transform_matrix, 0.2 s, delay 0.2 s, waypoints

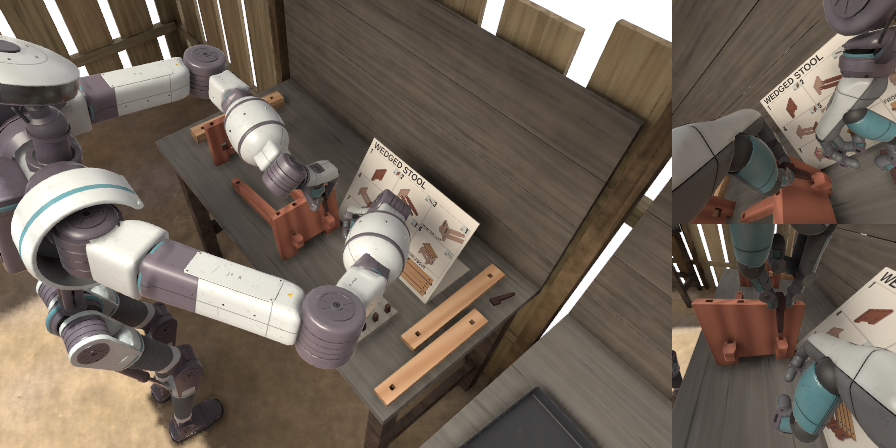R 609 -278 108, -37 0 -93, 48 86 -20, 12, tips 24 36 134, 26 81 136, 9 54 93. L 609 -163 219, 10 19 -98, -98 -17 -13, 0, tips 23 -45 153, 26 -71 155, 9 -56 79. Base. Camera 53 -945 1323, 37 48 -79, 79 -61 0
right matrix: -0.794 0.479 -0.375 0.609 0.518 0.856 -0.003 -0.278 0.319 -0.196 -0.927 0.108; gripper: 0.012; thumb: 0.024 0.036 0.134; index: 0.026 0.081 0.136; middle: 0.009 0.054 0.093
left matrix: 0.194 -0.976 0.100 0.609 -0.967 -0.173 0.187 -0.163 -0.165 -0.133 -0.977 0.219; gripper: 0.000; thumb: 0.023 -0.045 0.153; index: 0.026 -0.071 0.155; middle: 0.009 -0.056 0.079
base: 0.000 0.000 0.000

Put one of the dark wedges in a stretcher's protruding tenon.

right matrix: -0.881 0.464 -0.090 0.616 0.466 0.885 -0.007 -0.299 0.076 -0.048 -0.996 0.063; index: 0.026 0.080 0.136
left matrix: 0.219 -0.975 0.049 0.626 -0.949 -0.200 0.244 -0.150 -0.228 -0.100 -0.968 0.190; thumb: 0.029 -0.066 0.145; index: 0.028 -0.049 0.146; middle: 0.009 -0.055 0.079
